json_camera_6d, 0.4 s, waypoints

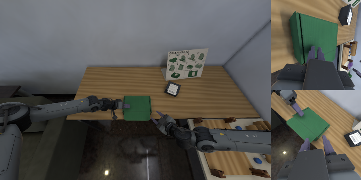R 136 173 596, -39 -21 90, 63 -77 9, 45. L -65 133 740, 65 19 74, 76 -14 -63, 11. Base. Head 0 57. Camera 799, 0 -54 -84
{"right": {"position": [0.136, 0.173, 0.596], "rotation": [-0.670, -0.601, -0.436, 0.631, -0.771, 0.092], "gripper": 0.045}, "left": {"position": [-0.065, 0.133, 0.740], "rotation": [0.013, -0.971, 0.237, 0.763, -0.143, -0.630], "gripper": 0.011}, "base": [0.000, 0.000, 0.000], "head": [0.001, 1.000]}

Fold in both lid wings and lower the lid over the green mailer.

{"right": {"position": [0.117, 0.169, 0.583], "rotation": [-0.789, -0.331, -0.518, 0.411, -0.911, -0.043], "gripper": 0.049}, "left": {"position": [-0.066, 0.105, 0.715], "rotation": [0.016, -0.956, 0.294, 0.749, -0.183, -0.637], "gripper": 0.011}, "base": [0.000, 0.000, 0.000], "head": [0.004, 0.999]}
